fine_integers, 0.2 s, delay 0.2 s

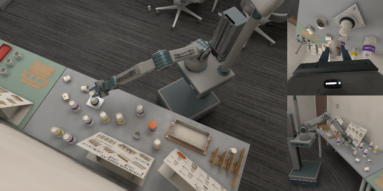R 809 -149 138, 71 -36 -61, 11 91 -40, 39. Base. Camera 744 577 1443, -16 -37 -91, -88 48 -4
80949,-14903,13815,-735,22750,-5363,3879,0,0,0

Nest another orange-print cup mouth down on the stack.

82836,-14596,11734,1726,21690,-1622,3850,17,-2,0
